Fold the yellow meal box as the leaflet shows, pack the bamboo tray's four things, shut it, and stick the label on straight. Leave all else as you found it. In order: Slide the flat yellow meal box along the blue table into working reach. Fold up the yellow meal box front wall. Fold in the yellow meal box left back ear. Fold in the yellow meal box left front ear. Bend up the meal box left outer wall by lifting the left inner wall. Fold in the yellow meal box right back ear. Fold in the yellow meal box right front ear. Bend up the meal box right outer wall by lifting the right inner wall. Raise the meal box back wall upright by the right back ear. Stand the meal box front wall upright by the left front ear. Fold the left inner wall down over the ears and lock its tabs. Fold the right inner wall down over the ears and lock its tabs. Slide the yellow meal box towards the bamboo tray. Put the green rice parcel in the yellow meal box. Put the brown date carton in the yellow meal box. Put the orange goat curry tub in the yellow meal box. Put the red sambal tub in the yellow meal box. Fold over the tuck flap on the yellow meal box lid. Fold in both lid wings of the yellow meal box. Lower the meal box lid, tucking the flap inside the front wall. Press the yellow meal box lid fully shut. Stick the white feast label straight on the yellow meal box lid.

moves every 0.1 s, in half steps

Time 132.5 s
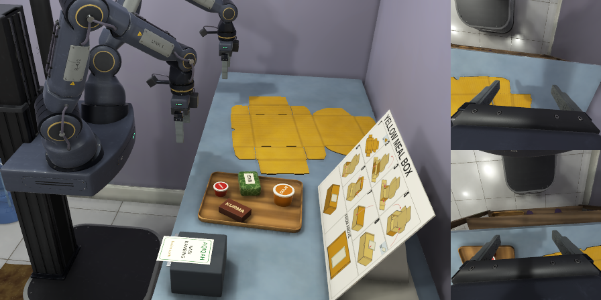C531 R470666550500600500508500600110e421563508 L501666666500600500508500600110e432570655

R499498498 L499498498
R499494498 L499494498
R497484500e501484502 L497482500e500484500
R497468500e503468500 L497466500e500468500
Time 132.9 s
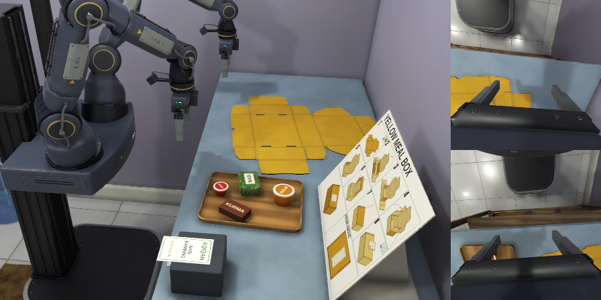C531 R470664550500600500508500600110e421561508 L501663666500600500508500600110e432569655

R497456500e500458500 L497454500e500458500
R499448498e496458498 L499448498e499458498
R499452498e497458500 L499450498e500458500
R498458497e500460500 L499456498e500460500
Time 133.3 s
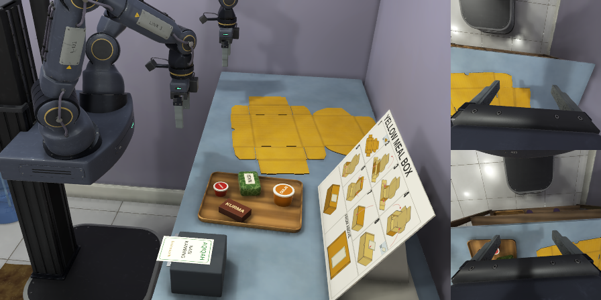C531 R470653550500600500508500600110e420552507 L501653666500600500508500600110e432559655

R497460500e502460499 L499460498e503460500
R497458500e502460499 L497460500e503460500
R497460500e503460500 L497458500e502460499
R499460498e501460502 L497458500e502460499
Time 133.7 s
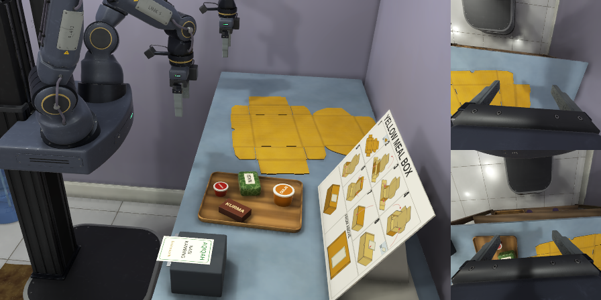C531 R470644550500600500508500600110e420543507 L501644666500600500508500600110e432550655

R499462498e503462500 L498462497e503462500
R497468500e507462503 L498468497e504464502
R497482500e508472504 L499480498e506474501
hold
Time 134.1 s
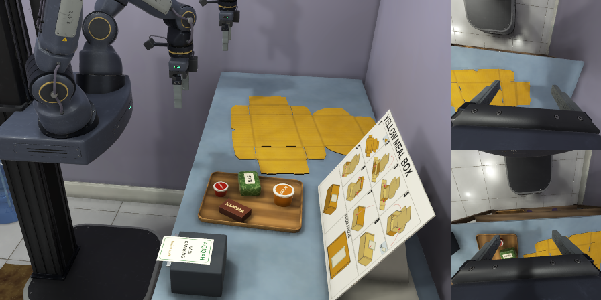C531 R470639550500600500508500600110e421535508 L501639666500600500508500600110e432543655

R499498498
hold
hold
hold
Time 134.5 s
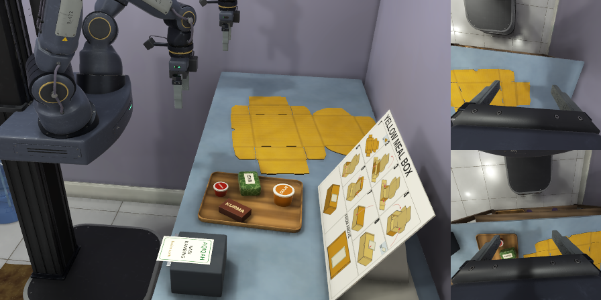C531 R470639550500600500508500600110e421535508 L501639666500600500508500600110e432543655

B499503500
B495513499
B490527497
B486540495
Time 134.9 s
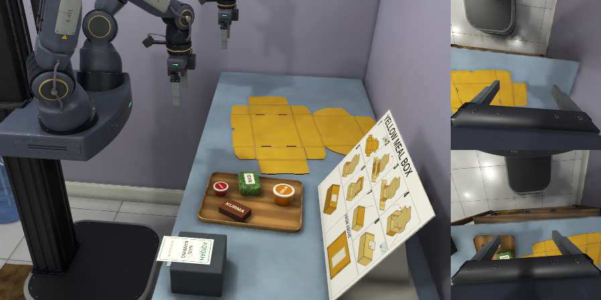C531 R467639557500600500508500600110e419535514 L499638673500600500508500600110e431543661

L496500508 B483549495
B481554495
B482552495
B483549495
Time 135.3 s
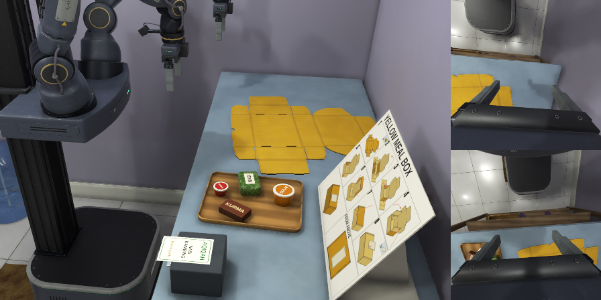C531 R462639578500600500510500600110e412535536 L495638693500600500510500600110e426543683

B486539496
B490528497
B495515498
hold
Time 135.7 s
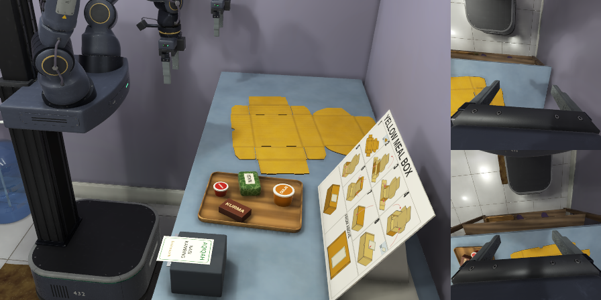C531 R458639591500600500511500599110e408535549 L492639705500600500511500599110e424543696

hold
hold
hold
hold
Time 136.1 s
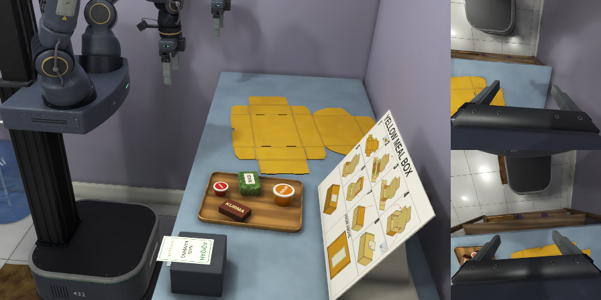C531 R458639590500600500511500599110e408535549 L493639705500600500511500599110e424543696

hold
hold
R540514484493484493460 L533516477500498493460
R583528468486468488460 L569536456500498486460
